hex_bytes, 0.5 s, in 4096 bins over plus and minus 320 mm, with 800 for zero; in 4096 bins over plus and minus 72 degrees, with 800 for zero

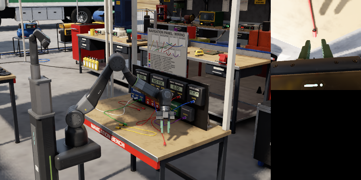R 181 803 1869, -1 88 -48, 100 0 -1, 28. Base. Camera 878, 0 28 96, 100 0 0

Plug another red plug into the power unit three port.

8007F983B82A7F6859BF9800800800
